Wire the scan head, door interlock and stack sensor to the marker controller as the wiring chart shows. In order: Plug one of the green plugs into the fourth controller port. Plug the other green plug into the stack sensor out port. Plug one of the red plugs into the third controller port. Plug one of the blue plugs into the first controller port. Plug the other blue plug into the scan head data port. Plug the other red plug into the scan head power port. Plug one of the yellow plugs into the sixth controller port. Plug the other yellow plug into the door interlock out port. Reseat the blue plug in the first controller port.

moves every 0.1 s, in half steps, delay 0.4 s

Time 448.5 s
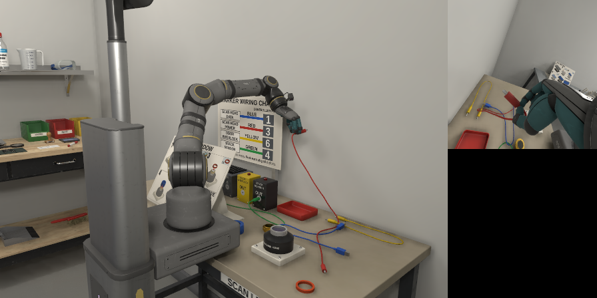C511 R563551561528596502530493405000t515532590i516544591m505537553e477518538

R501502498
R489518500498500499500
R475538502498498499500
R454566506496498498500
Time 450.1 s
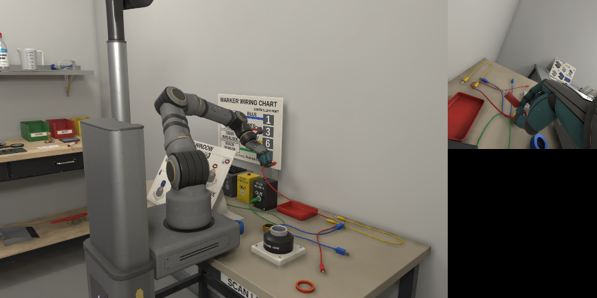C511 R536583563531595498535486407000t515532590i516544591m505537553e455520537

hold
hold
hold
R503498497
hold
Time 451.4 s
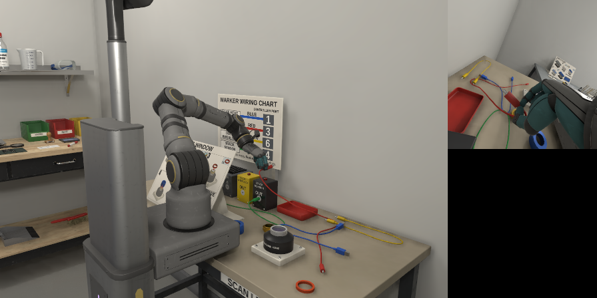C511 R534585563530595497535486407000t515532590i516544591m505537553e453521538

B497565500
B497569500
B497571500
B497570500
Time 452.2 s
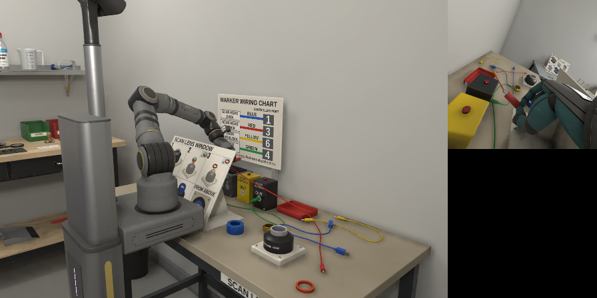C511 R506585594530595497535486407000t515532590i516544591m505537553e423521571

B499536500
B499524500
B499512500
hold
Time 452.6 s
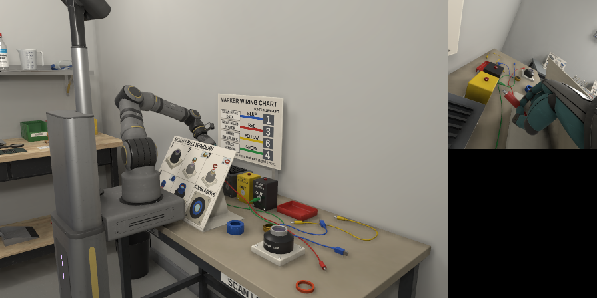C511 R489585614530595497535486407000t515532590i516544591m505537553e406521590

hold
hold
hold
R499520506496494498500
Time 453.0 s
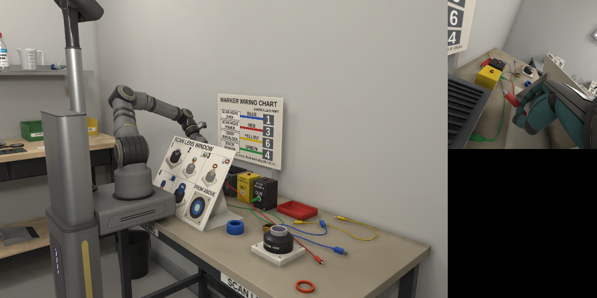C511 R479585624531595497535486407000t515532590i516544591m505537553e399521598

R498544510493488497500
R493574517487474494500
R486592522484464491500
R480600522481454489500
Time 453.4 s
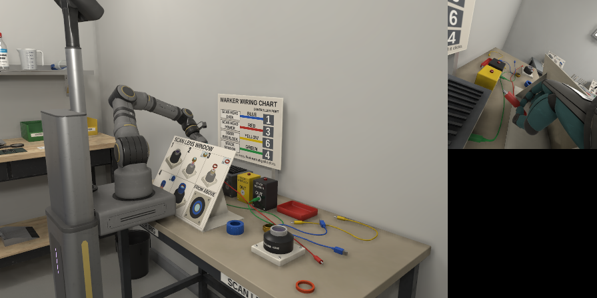C511 R480585624530595497535486407000t515532590i516544591m505537553e399521598

R476598520481452489500
R477584518483458495500
R480568515487466499500
R486546512490478502500
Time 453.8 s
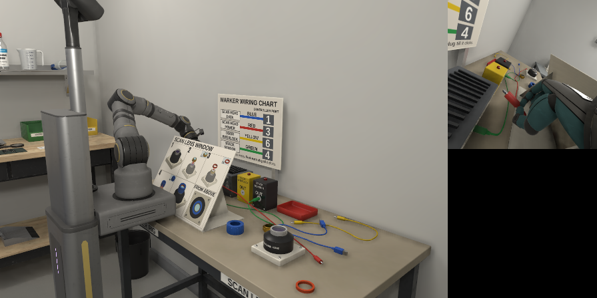C511 R479594626533594495544480413000t515532590i516544591m505537553e396525601

R492530508
R496514505497494503500
hold
hold
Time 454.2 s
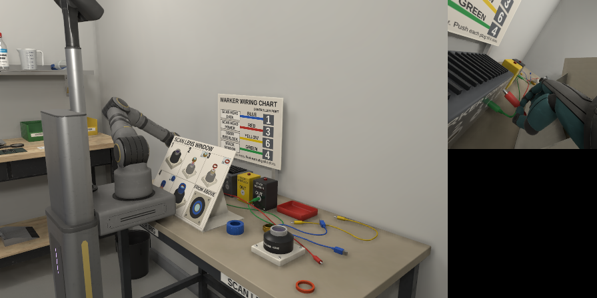C511 R475608630538592494562470428000t515532590i516544591m505537553e390533603

hold
R503500499
hold
R502502501500502504500
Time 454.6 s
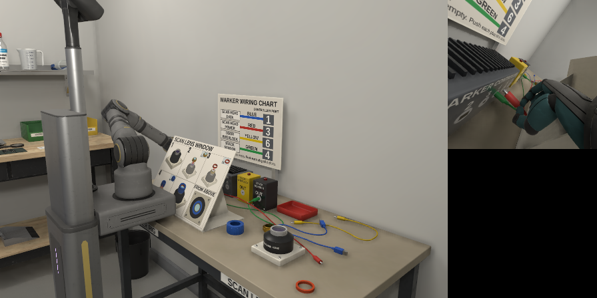C511 R474612631538592494566468432000t515532590i516544591m505537553e389535604

R499512506499508522500
R498526510500514539500
R497536512501516542500
R500540509501514533500
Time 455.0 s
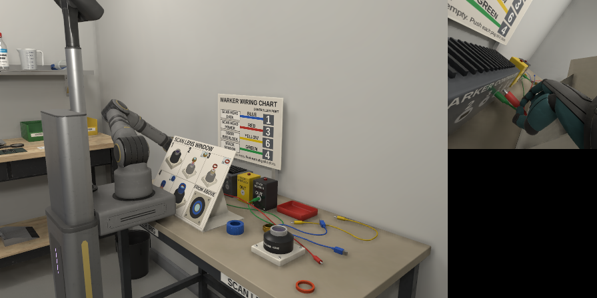C511 R474612631537593494567469432000t515532590i516544591m505537553e389535604

R499534506501508522500
R501524503
R502514501
hold
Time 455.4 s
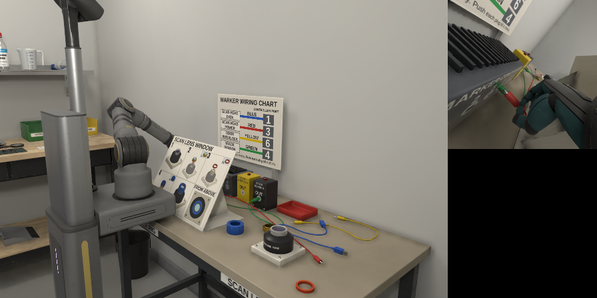C511 R473615632523597492567478429000t515532590i516544591m505537553e396533606

hold
hold
hold
R503498499499500502500
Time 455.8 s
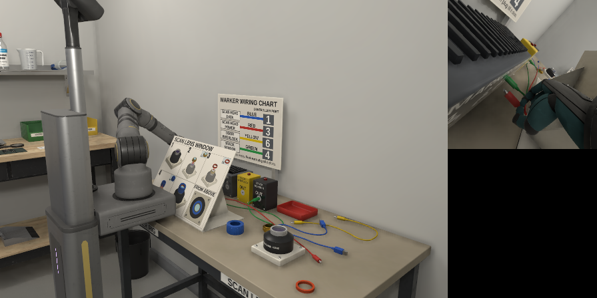C511 R472620633514599492566485426000t515532590i516544591m505537553e401534608

R507498503498500504500
R510500507496502505500
R514500508
R514500508
R514498508499500502500
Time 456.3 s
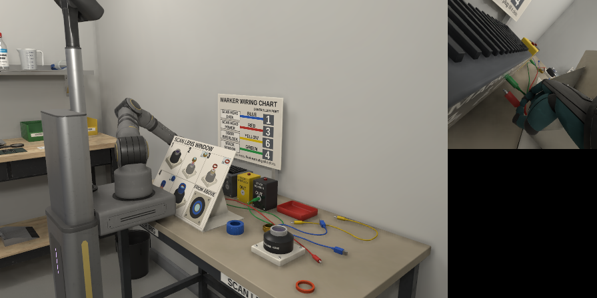C511 R472620633513599492566485426000t515532590i516544591m505537553e401534608

R514498508
R512498507
hold
hold
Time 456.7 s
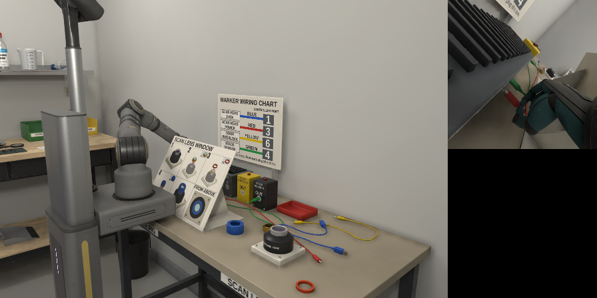C511 R474620634511599490565485426000t515532590i516544592m505537553e403535609

R506500502
hold
hold
hold
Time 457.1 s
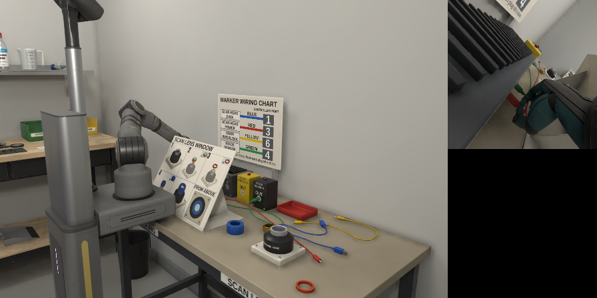C511 R475620635511599490566485426000t515532590i516544592m505537553e405536610

hold
R507498503
R512498507
R516498509
R517498512
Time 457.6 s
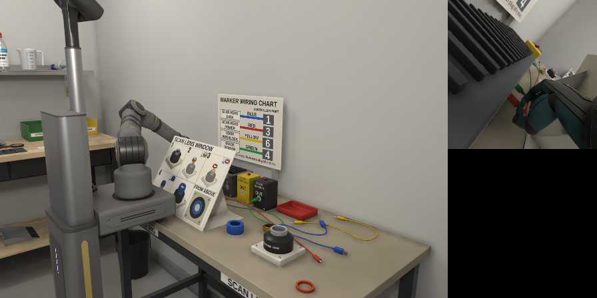C511 R475620635511599490566485426000t515532590i516544592m505537553e405536610

R519498512
R517500512
Rt504520486i505481485m500500499
R507500503
R504500502
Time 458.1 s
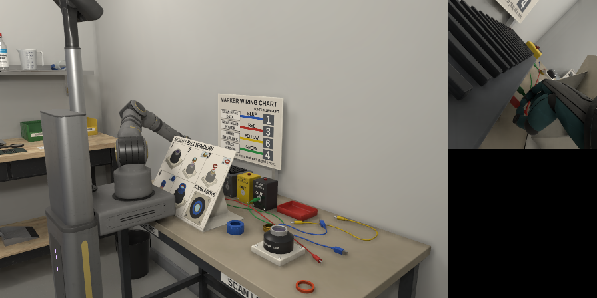C511 R476620636511599490566485426000t514532590i516545592m505537553e406537610

R499500497
R498500495
R498500495
hold
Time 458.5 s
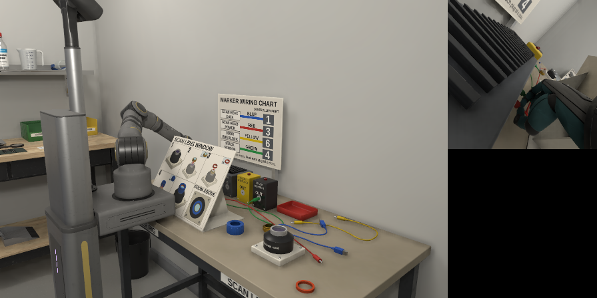C511 R477620636511599490566485426000t513532590i516545592m505538553e406537611

hold
hold
Rt504519486
Rt503512491i503489491m500500503
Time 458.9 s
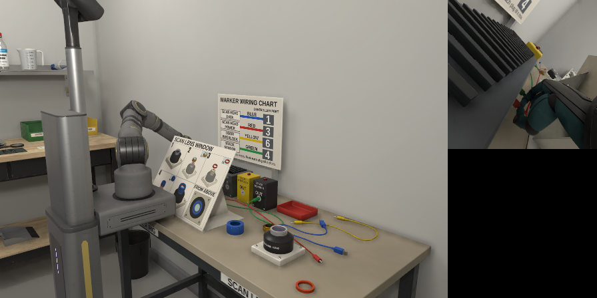C511 R477620636511599490566485426000t514532590i516544592m505537552e406537610

Rt501501498i500501498m500500505
Rt500494501i499508500m500499509
Rt500493501i499509500
Rt500493501i499509501
Rt500496500i499503500
Rt500499500m500500501
R500492500t500501500i500499500
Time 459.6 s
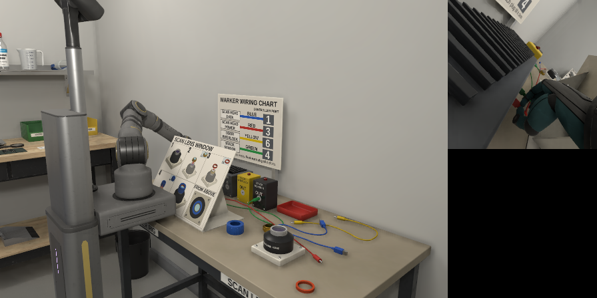C511 R477620636511599490566485426000t515531590i516546591m505537557e406537610

R497468501
R502444496501498503500t500496500i500504500
R521426476503494508500
R546422450506488516500
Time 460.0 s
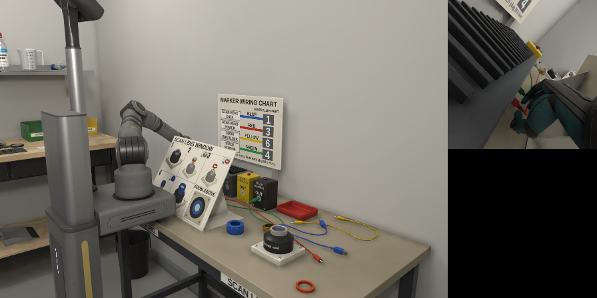C511 R476620636511599490566485426008t515525591i515554591m505536562e406537610

R577432413509480526500
R599444386511474531500
R613458370509468534500
R620464364506464531500
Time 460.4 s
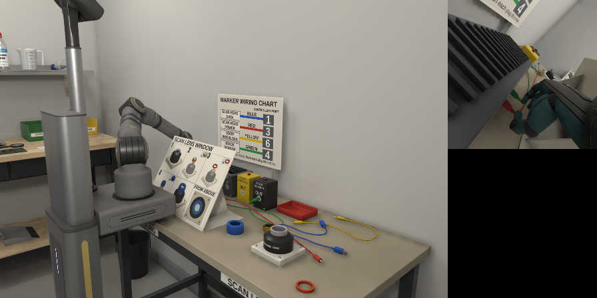C511 R477614636510599490567486427011t514523591i515556591m505536562e405532608

R621468363502458525500
R621470361500456520500
R620472360496454514500
R617474365495452511500
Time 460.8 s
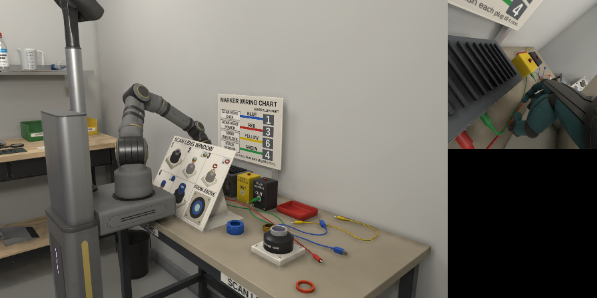C511 R489604621496600496576501435013t514521591i515557591m505536562e414518599

R609478375493454506500
R599480388495458502500
R583482405496464500500
R566486424496472498500
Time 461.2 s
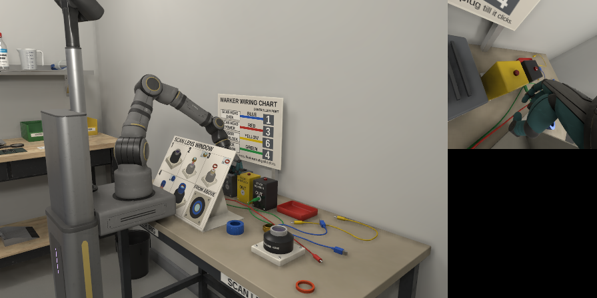C511 R508599600484599494588512454013t514521591i515557591m505536562e428510588

R541490450496482498500
R522494475499490497500
hold
hold
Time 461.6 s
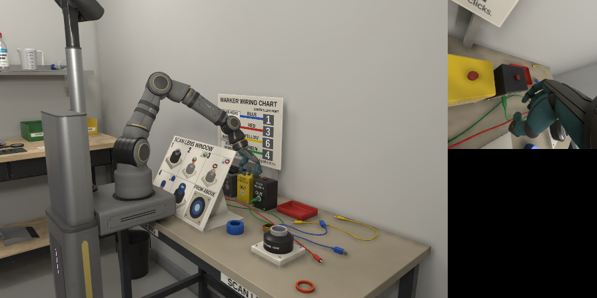C511 R522596583483598488595514473013t514521591i515557591m505536562e438508580

hold
hold
hold
hold
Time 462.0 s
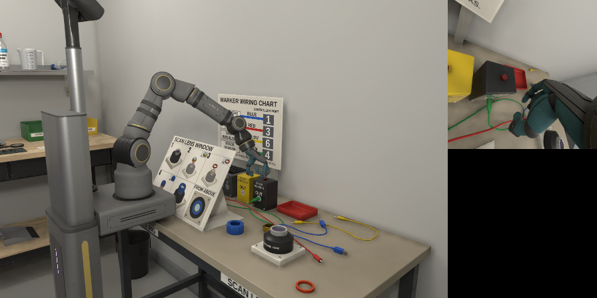C511 R529595575485598485598513483013t514521591i515557591m505536562e442508577

R499502502
hold
hold
R500500500
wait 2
B500498500
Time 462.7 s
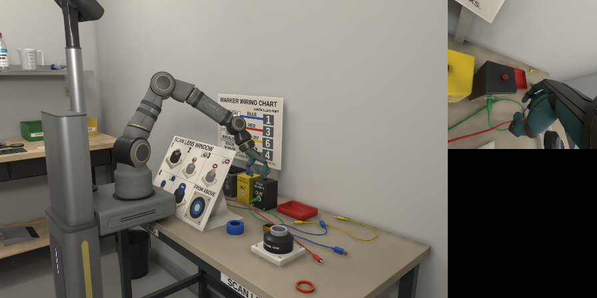C511 R529595575485598485598512483013t514521591i515557591m505536562e441508577

B502488500
B504473499
B506459498
B507453498
B506456499
B504469499
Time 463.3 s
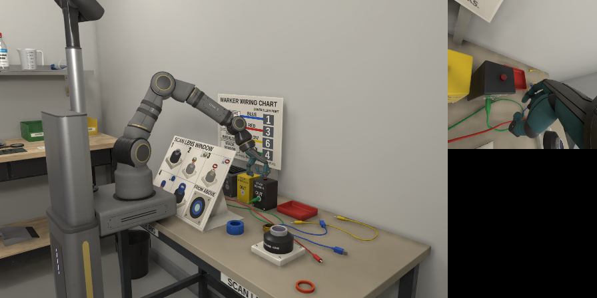C511 R530595574485598485598512483013t514521591i515557591m505536562e443508576

B502486500
hold
hold
hold
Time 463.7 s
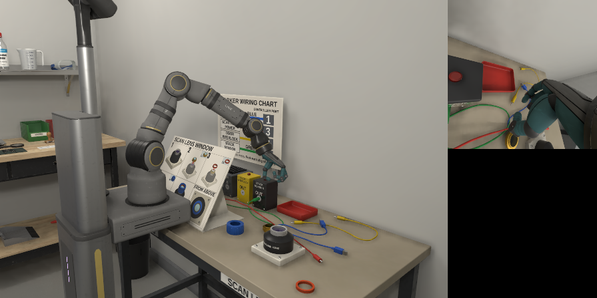C511 R545595560485598485598513483013t514521591i515557591m505536562e456508564

hold
hold
hold
R514504478497492501500
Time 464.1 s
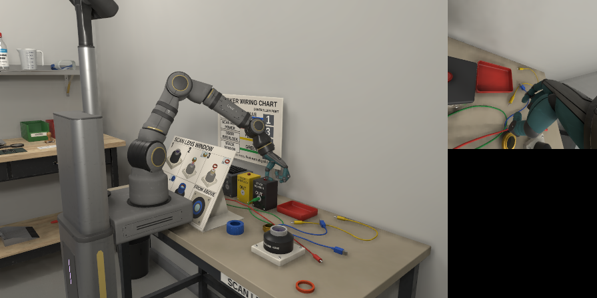C511 R545595560485598485598512483013t514521591i515557591m505536562e458508561

R531510454497482501500
R550518424495470502500
R565524400493462501500
R577532378489456500500
R585538365490454498500
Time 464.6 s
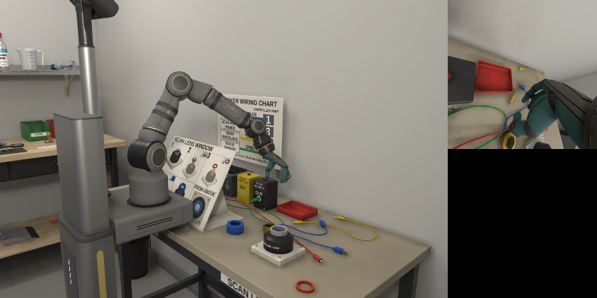C511 R546595559485598485598512483013t514521591i515557591m505536562e459508561

R588546357491454496500
R589550351492456494500
R587554350491458492500
R584554351492458488500
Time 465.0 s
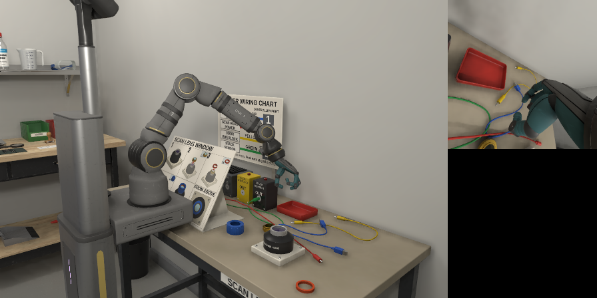C511 R553598548486597480599513497013t514521591i515557591m505536562e467510554

R577554357493454486500
R571550365494452484500
R561548380495450481500
R549546397495454481500
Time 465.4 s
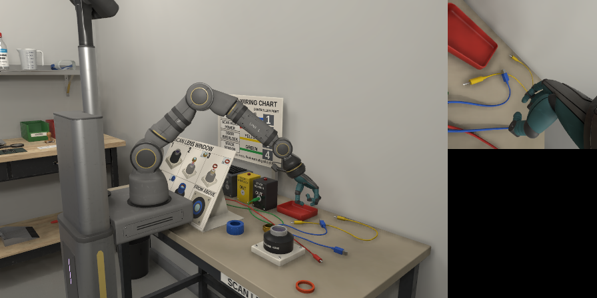C511 R569606523495596471596513524013t514521591i515557591m505536562e480517537

R533546425498464484500
R521544452498476488500
R510536476
R505524489500494496500
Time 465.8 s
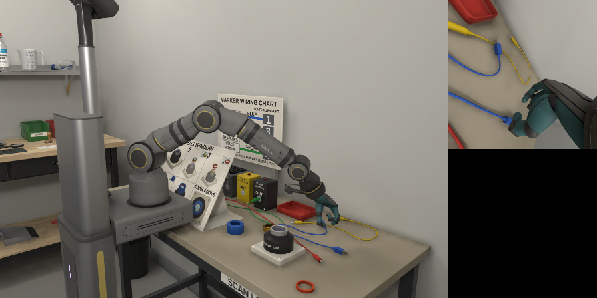C511 R581615502509594468588508547013t514521591i515557591m505536562e487531515

hold
R500506500
hold
hold
